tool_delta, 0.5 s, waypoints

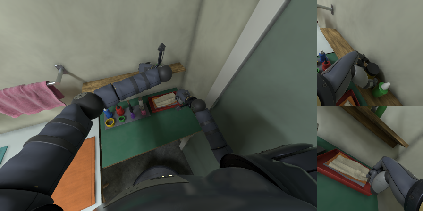R 126 575 479, -19 91 37, -27 -41 87, 0, tips 21 44 80, 18 48 124, 6 44 74, -10 40 66, -23 39 59. L -61 375 563, 10 53 84, 99 0 -12, 34, tips 15 -13 124, 15 -81 125, 6 -44 74, -10 -40 66, -21 -39 59. Base. Camera 652, 0 81 59, 100 0 0

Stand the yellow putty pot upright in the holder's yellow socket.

Rt500500501i500499500m500500501r500500501l500500500 L500500500500500500476t501489500i501511500m500500498r500500499l499499499 B500500500
